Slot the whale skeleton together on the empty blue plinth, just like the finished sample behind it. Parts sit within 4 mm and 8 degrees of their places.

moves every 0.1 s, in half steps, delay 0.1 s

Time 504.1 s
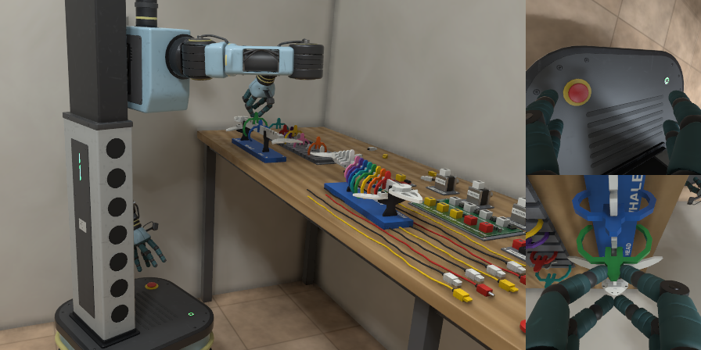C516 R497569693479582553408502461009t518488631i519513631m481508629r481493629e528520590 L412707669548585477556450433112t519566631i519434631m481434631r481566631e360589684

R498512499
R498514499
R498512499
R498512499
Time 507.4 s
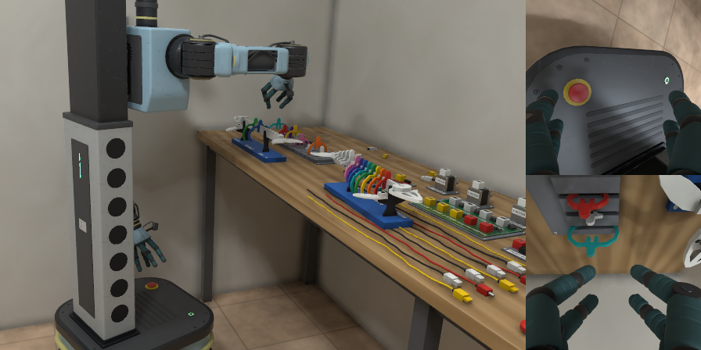C516 R517568738477582552408499460036t518474631i519526631m481525631r481475631e518523634 L412707669548585477556450433112t519566631i519434631m481434631r481566631e361589684

R520546549
R510544522
R505530507
hold
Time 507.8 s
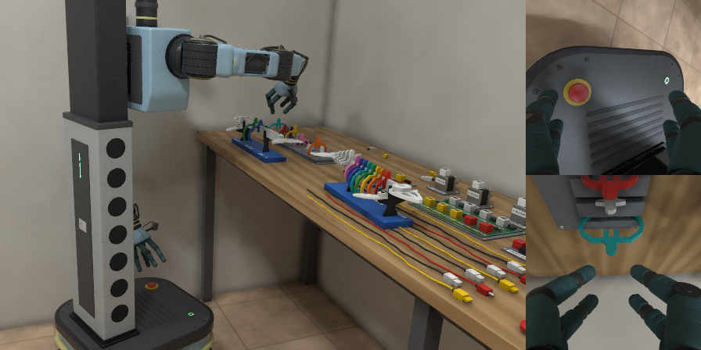C516 R519575745476582552408499460036t518474631i519526631m481525631r481475631e512527642 L412707670548585477555450433112t519566631i519434631m481434631r481566631e361589684

R501506498501500498500
hold
hold
hold
hold
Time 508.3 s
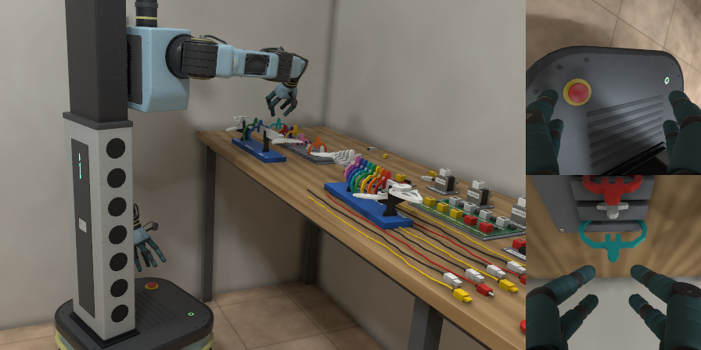C516 R519576745477582552408500460036t518474631i519526631m481525631r481475631e512527642 L412707669548585477556450433112t519566631i519434631m481434631r481566631e361589684

hold
R499498497
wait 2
R500510496t500511500i500489500m500489500r500511500
R499520495t500512500i500487500m500488500r500512500
R499530495t500513500i500487500m500488500r500512500
R500530496503500499500t500503499i500496499m500496499r500504499
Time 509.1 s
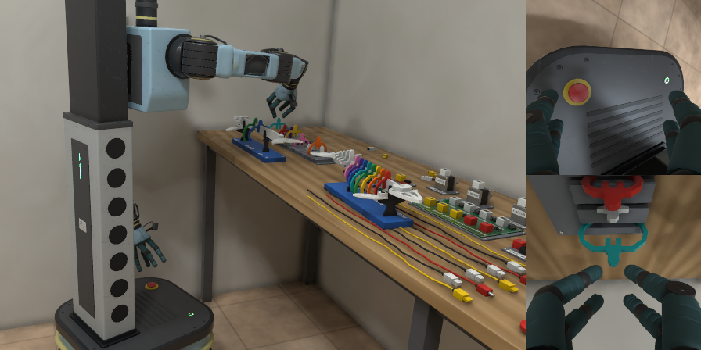C516 R519578744477582552408500460018t518483631i519517632m481517631r481483631e512528642 L412707669548585477556450433112t519566631i519434631m481434631r481566631e361589684

R500522496t500505498i500492497m500493497r500507497
Rt500502499i500497499m500498499r500502499
R499502497500500500500t500506498i500492497m500494498r500507498
Rt500505499i500493498
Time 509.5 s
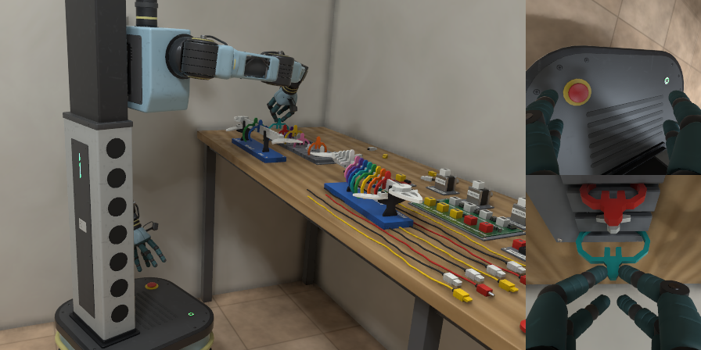C516 R520581744477581553408500460010t518487631i519513631m481511629r481489630e512530641 L412707669548585477556450433112t519566631i519434631m481434631r481566631e361589684

R498500499r500504499
Rm500498500
hold
hold
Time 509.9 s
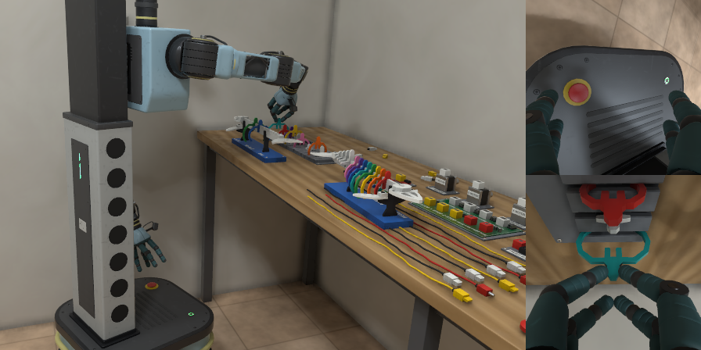C516 R520581744477582553408500460009t518488631i519513631m481508629r481492629e512530641 L412707669548585477556450433112t519566631i519434631m481434631r481566631e361589684

R499488497
R498472496
R498444492
R494422483
R484410456
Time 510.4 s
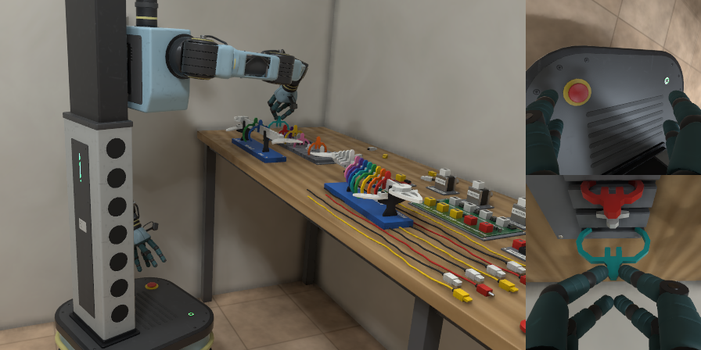C516 R519576744477582553408500460009t518488631i519513631m481508629r481492629e514527639 L412707670548585477555450433112t519566631i519434631m481434631r481566631e361589684

R473412427
R464426398
R459442384
R456452377e542466383
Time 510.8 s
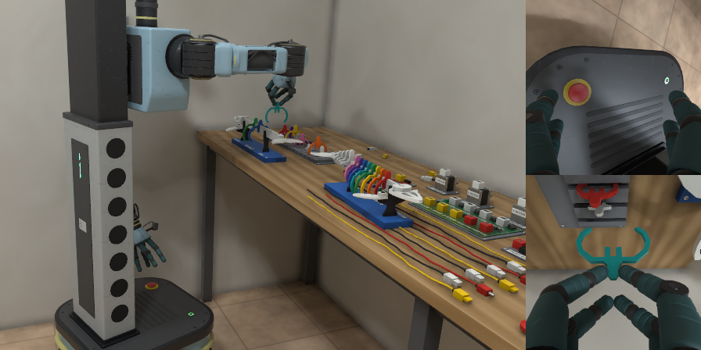C516 R515562732478582554408501461009t518488631i519513631m481508629r481492629e524520623 L412707669548585477555450433112t519566631i519434631m481434631r481566631e361589684

R456456377
R455456374
R455458374
R455460374497498501500
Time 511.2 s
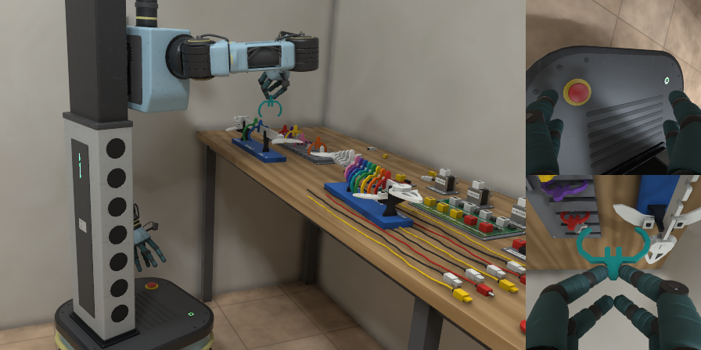C516 R509555713478581554408501461009t518488631i519513631m481508629r481492629e528516608 L412707669548585477556450433112t519566631i519434631m481434631r481566631e360589684

R457470380
R463508397
R470550420
R482580452496498502500
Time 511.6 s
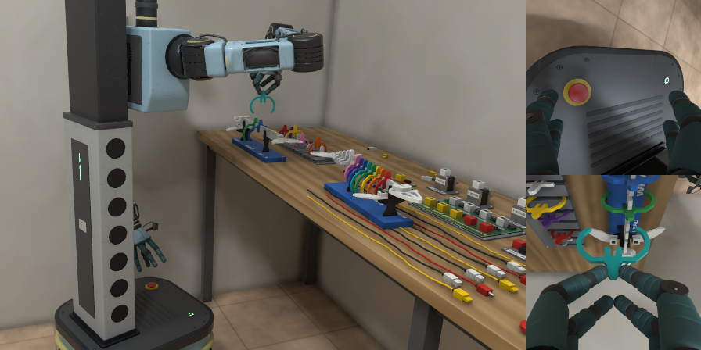C516 R502550693478581554408501461009t518488631i519513631m481508629r481492629e528514589 L412707669548585477555450433112t519566631i519434631m481434631r481566631e360589684

R490582478
R495564493
R497544498
R498522499
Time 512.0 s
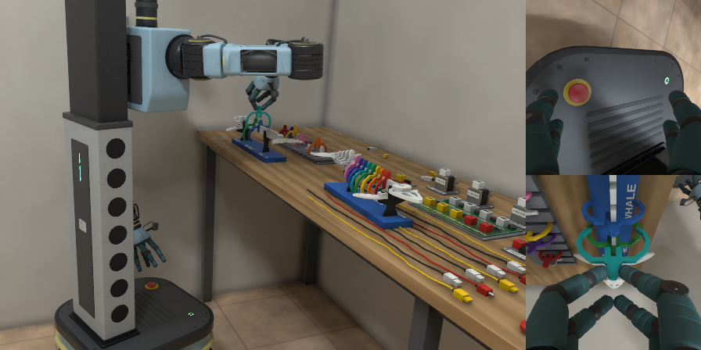C516 R500564687477582552408500460009t518488631i519513631m481508629r481492629e527520584 L412707669548585477556450433112t519566631i519434631m481434631r481566631e360589684

R497510498
R498502499
hold
hold
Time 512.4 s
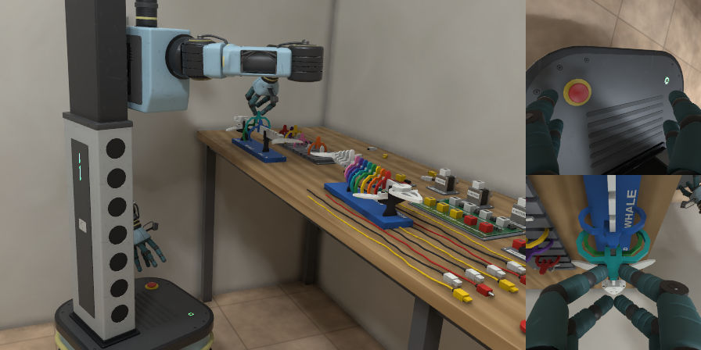C516 R499567687477582552408500460009t518488631i519513631m481508629r481492629e527521584 L412707669548585477556450433112t519566631i519434631m481434631r481566631e360589684

hold
hold
R497498501
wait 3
R498500499
R497502501
R497506501
R499510502499498497500
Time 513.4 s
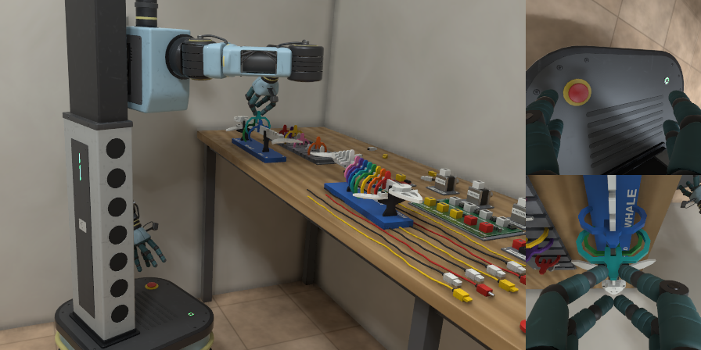C516 R499567687477582552408500460009t518488631i519513631m481508629r481492629e527521584 L412707669548585477556450433112t519566631i519434631m481434631r481566631e360589684

R497512501
R497512501
R497512501500500500500
R498512499
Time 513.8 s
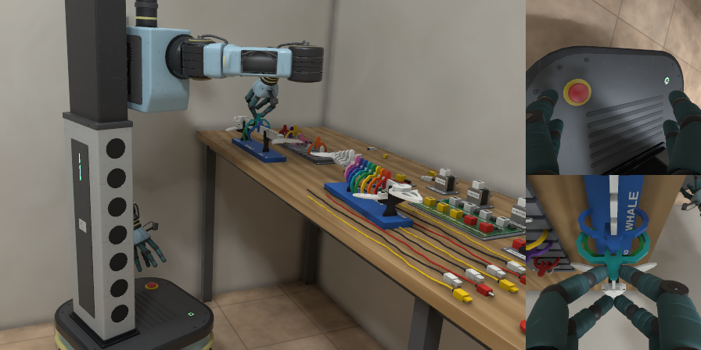C516 R499569688477583552409500459009t518488631i519513631m481508629r481492629e528521585 L412707669548585477556450433112t519566631i519434631m481434631r481566631e360589684

R498514499
R498514499
R498514499
R498512499
